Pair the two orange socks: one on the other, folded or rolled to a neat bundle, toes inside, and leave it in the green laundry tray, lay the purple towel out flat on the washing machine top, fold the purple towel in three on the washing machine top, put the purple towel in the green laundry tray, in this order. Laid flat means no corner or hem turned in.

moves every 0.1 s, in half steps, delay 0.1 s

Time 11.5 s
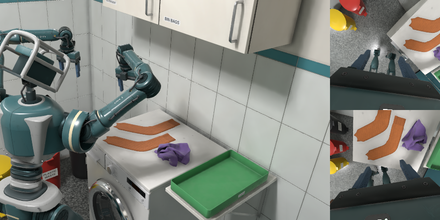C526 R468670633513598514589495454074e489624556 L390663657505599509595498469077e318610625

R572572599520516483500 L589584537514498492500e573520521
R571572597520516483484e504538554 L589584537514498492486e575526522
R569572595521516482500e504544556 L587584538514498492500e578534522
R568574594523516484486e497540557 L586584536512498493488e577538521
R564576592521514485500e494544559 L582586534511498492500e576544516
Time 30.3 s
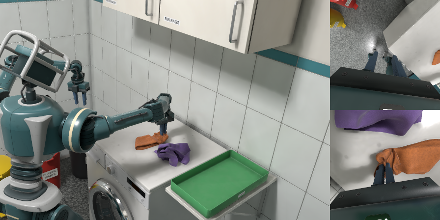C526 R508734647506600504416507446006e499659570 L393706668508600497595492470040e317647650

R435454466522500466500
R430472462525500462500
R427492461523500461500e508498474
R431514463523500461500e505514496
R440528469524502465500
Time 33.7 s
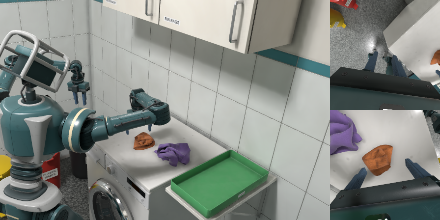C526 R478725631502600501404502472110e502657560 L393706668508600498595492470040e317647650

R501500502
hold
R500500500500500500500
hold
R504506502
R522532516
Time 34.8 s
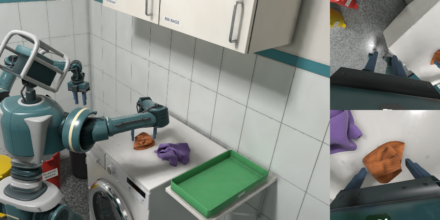C526 R484740635500600500404500473110e501663565 L393706668508600498595492470040e317647650

R494532499
hold
hold
R500500500500500500460
R500500500500500500460
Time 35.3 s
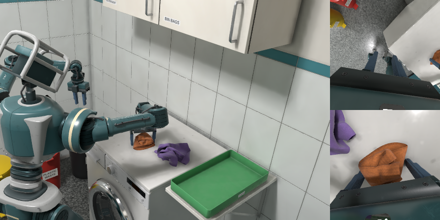C526 R483746635500600500404500473108e501665567 L393706668508600497595492470040e317647650

R500500500500500500460
R500500500500500500490
R500500500500500500490
R500500500500500500490
R500500500500500500490
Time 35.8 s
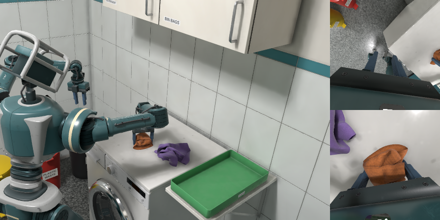C526 R483746635500600500404500473079e501665567 L393706668508600497595492470040e317647650

R500500500500500500490
R500500500500500500490
R500500500500500500490
R500500500500500500490
R500500500500500500490
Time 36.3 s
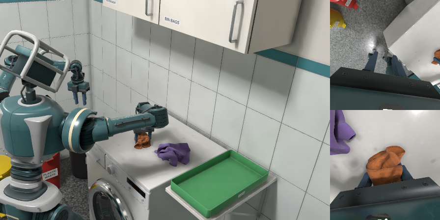C526 R483746635500600500404500473055e501665567 L393706668508600497595492470040e317647650

R500500500500500500490
R500500500500500500490
R500500500500500500490
R500500500500500500490
R500502500500500500490
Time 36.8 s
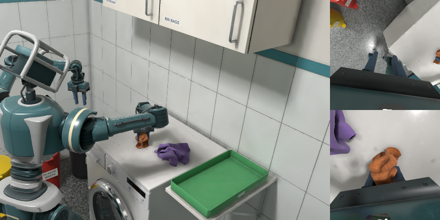C526 R483746635500600500404500473032e501665567 L393706668508600497595492470040e317647650

R500502500500500500490
R500502500500500500490
R500500500500500500490
R500502500500500500490
R502502499500500500490
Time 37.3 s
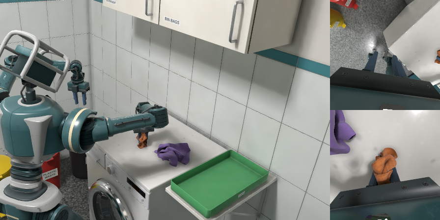C526 R483746635500600500404500473021e501665567 L393706668508600497595492470040e317647650

R502502499500500500490
R500502500500500500490
hold
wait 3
R503466500
R503430500
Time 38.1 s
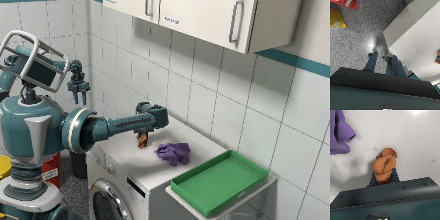C526 R483745635500600500404500472020e501665566 L393706668508600497595492470040e317647650

R500416500500494500500
R498422497500488500500
R495426496500478500500
R494428495500472500500
R494430495499472498500
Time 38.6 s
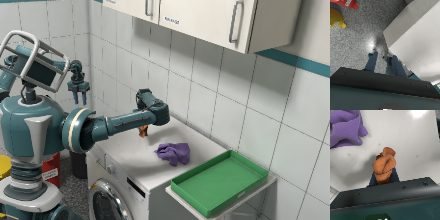C526 R483725634500600501408500462020e502659563 L393706668508600497595492470040e317647650

R494436495500474500500e496472495
R495458496498482501500e498480497
R499482498498490501500
R500496500
hold
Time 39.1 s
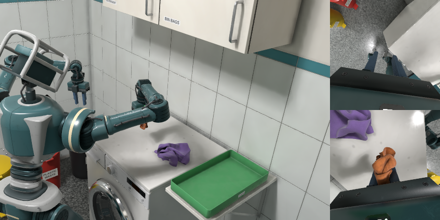C526 R482713634500600500415500448020e501654561 L393706668508600497595492470040e317647650

hold
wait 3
B500500498
B500500495
B500500492
B500500489
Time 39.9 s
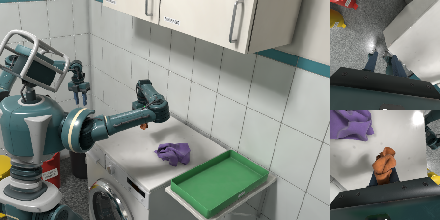C526 R482713633500600500414500449020e501654560 L395706668508600497595492469040e318647650

B500500487
B500500486
B500500485
B500500484
B500500483
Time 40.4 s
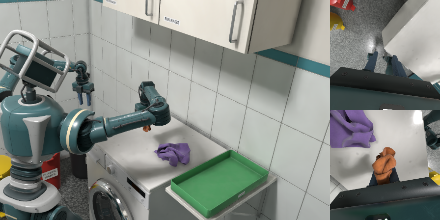C526 R487713627500600500412500453020e502654554 L401706666508600497593492464040e323647652

B500500483
B500500483
B500500484
B500500485
B500500486
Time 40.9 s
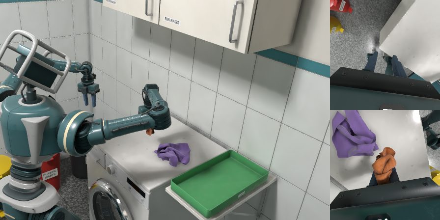C526 R492713620500600500409500458020e502654546 L408706664507600497591492459040e330647655

B500500488
B500500491
B500500494
R500500500 B500500496
hold
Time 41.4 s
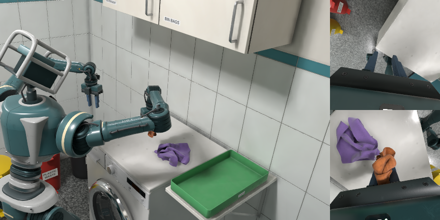C526 R494713615500600500408500461020e502654540 L412706663507600496589492455040e334647657

B500500498
B500500496
B500500493
B500500491
B500500488
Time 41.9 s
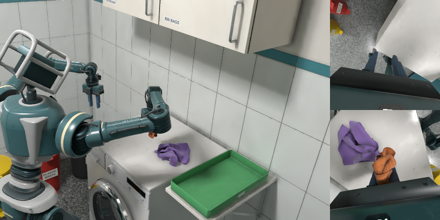C526 R496713613500600500407500463020e502654538 L415706662507600496588492454040e336647657

B500500486
B500500485
B500500484
B500500483
B500500483
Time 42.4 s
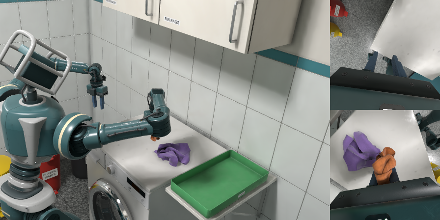C526 R499713606500600500405500468020e501654530 L421706659507600496586492449040e343647659

B500500483
B500500484
B500500485
B500500487
B500500489
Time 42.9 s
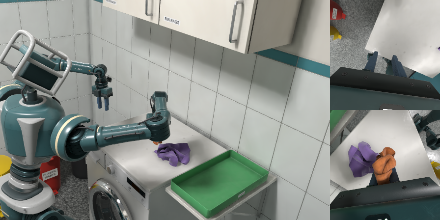C526 R502713598500600500404500473020e500654523 L428706656507600495582492444040e349647661

B500500491
B500500493
hold
B500500498
B500500498
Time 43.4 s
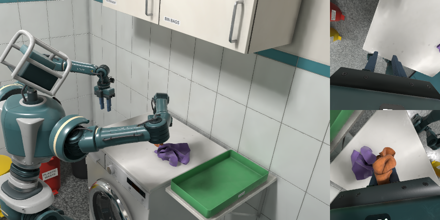C526 R503713595500600500403500475020e500654520 L430706655507600495581492442040e352647661

B500500496
B500500493
B500500490
R500500500500502500500 B500500488
B500500486
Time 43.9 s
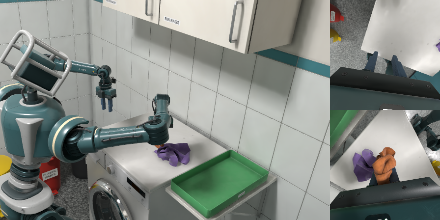C526 R505713592500600500402500478020e499654517 L433706653506600495580492440040e355647662

B500500484
B500500483
B500500483
B500500483
B500500484
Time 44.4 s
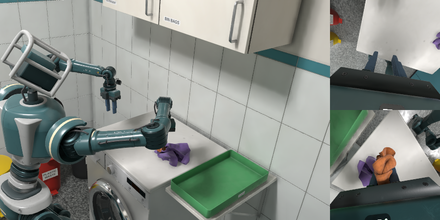C526 R507713584500600500401500484020e498654510 L439706650506600495576492436040e361647662

B500500484
B500500485
B500500486
B500500489
B500500491
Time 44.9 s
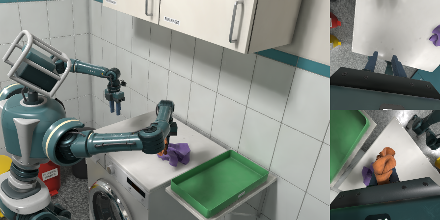C526 R509713576500600500401500489020e495654503 L445706646506600494573492432040e368647662

B500500493
hold
B500500498
B500500497
B500500493
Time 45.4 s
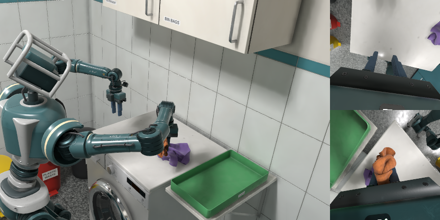C526 R510713574500600500400500491020e495654501 L446706644506600494571492430040e370647663

B500500489
B500500486
B500500485
B500500485
B500500488
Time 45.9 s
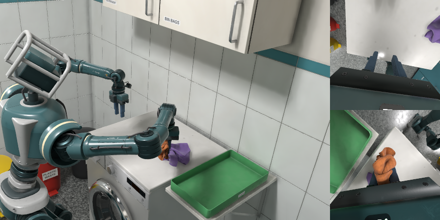C526 R511713567500600500400500496020e492654494 L451706641505600494568492427040e376647662

B500500492
hold
hold
hold
R520502485500494500500 L496504505485486500503
R541504470500486500500 L492506509469472502506
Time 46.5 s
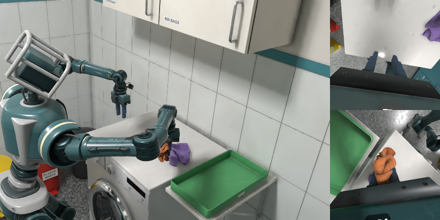C526 R511713565500600500400500497020e491654492 L453706639505600493567491426040e377648663

R552506461500482500500 L487508514460468502500
R549506462500480500500 L488508512461468500503
R549506462500480500500 L490508513461466500500
R549504462501482498500 L493506512462466501503
R550504461501482498500 L493506512462468501500
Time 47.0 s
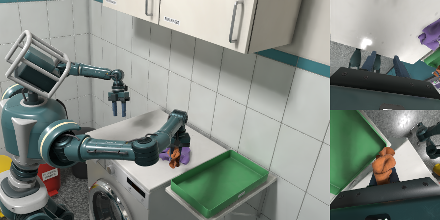C526 R525715555499600500402499479020e491657487 L450707643511591461585471457052e368657669

R549504462498480499500 L493504512461468500504
R549506462498480499500 L492504514460466502500
R548508464500480500500 L493504512460466502503
R546510465500480500500 L495504511462468501500
R542512468501480498500e501498503 L495502511462468501500e463526510
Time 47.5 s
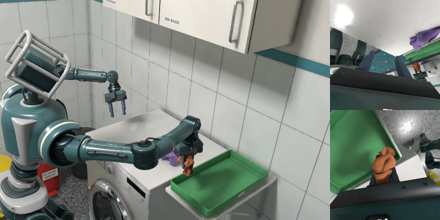C526 R536716546499600500406500465020e491659486 L448708646524575438593464492059e361665672

R539518471499482497500e501502503 L494504515462468501500
R535524474499484497500e504508506 L490506518461466500500
R528536480500488500500 L490506518461466500500
R522546484500492500500 L490506518462468501500
R516550487500494500500 L491504516462468501500
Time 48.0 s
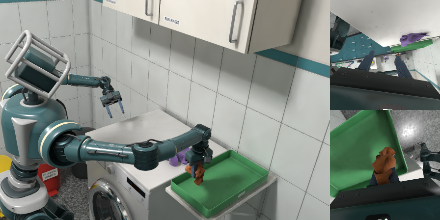C526 R547723538500600500413500451020e491662488 L446709650546548426589471536059e348675674

R512550492500494500500 L492504514462468501500
R509550495 L492504514462468501500
R506552496501496498500 L492506514465470500500
R503552497 L492506514465470500500
R503548499 L493504510467472501500
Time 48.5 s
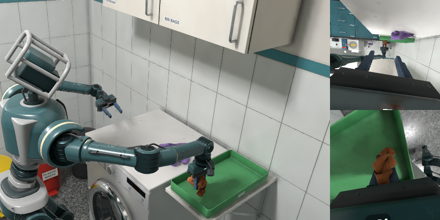C526 R549737536500600500414500448020e492667489 L444710654567524430574490566059e336682673

R500530500 L495502507478482501500
R500514500 L498502504489492500500
hold
L500500500
hold
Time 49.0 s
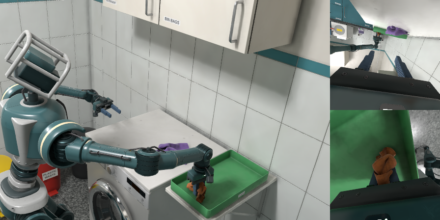C526 R549743536500600500414500448020e492669490 L443711656574515435566500575059e333684672

hold
R500498500500498500510
R500498500500498500530
R500498500
R500496500500498500540
hold
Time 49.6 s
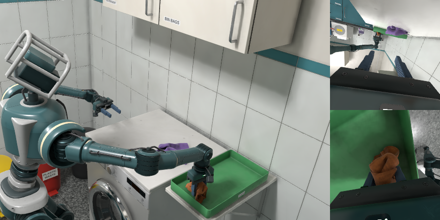C526 R549743536500600500415500448044e492669490 L443711656574515435566500575059e333684672

R500492500
R501464498
R501434498
R500422500
R497430501
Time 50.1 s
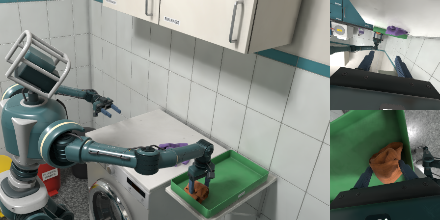C526 R550735536500600501415501447075e492666489 L444711656574515435566500575059e333684672

R499454502
R500480500
R500496500
hold
hold
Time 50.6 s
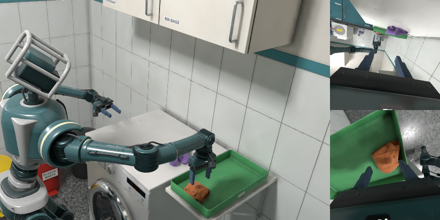C526 R549725536500600500415501447075e492663488 L443711656574515435566500575059e333684672

R500500500
R497492516498490499493
R494480550499468497500e506484531
R490472578499452497491
R489472587499448497500
R487482586500448496495
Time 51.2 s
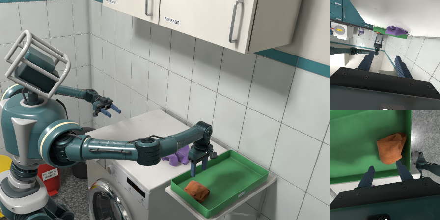C526 R548720547502600500430501428061e493660494 L443711656574515435566500575059e333684672

R488494582502448496500
R489504580502448496496
R489512580500448496500
R488516582500448496496
R488520582500448496500
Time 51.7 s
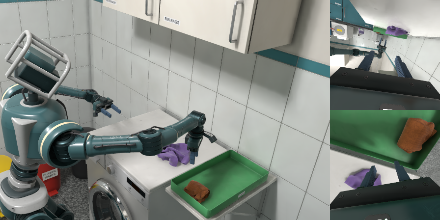C526 R545721571505600502476503403048e494661512 L443711656574515435566500575059e333684672

R488520582500448496496
R488518582500448496500
R488518582502450496496
R490518578502452496500
R492514560499462497500
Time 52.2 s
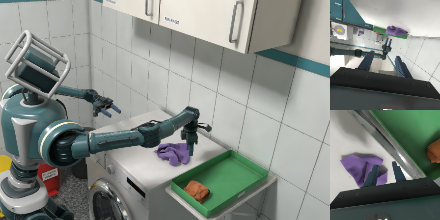C526 R542726591506600505519503402040e493664527 L443711656574515435566500575059e333684672

R495506533499478497500
R499502513501492498500
hold
hold
R500500500500500500500
hold
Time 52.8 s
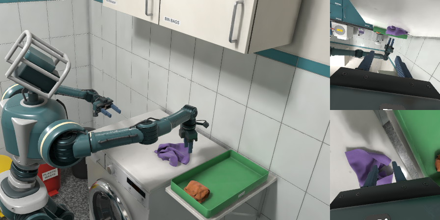C526 R541727597507600506533503406040e490666536 L443711656574515435566500575059e333684672

hold
R499530497499500502500
R499562497
R499576497499500502500
R498568499499500502500
R498556499
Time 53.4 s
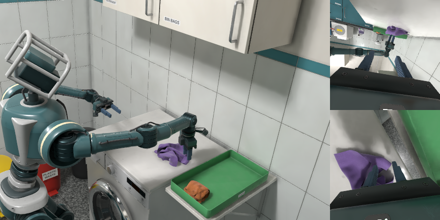C526 R541740597505600505533503406040e489673538 L444711656574515435566500575059e333684672

R498542499
R501522498
R500508500500500500487
hold
R497500501500500500475
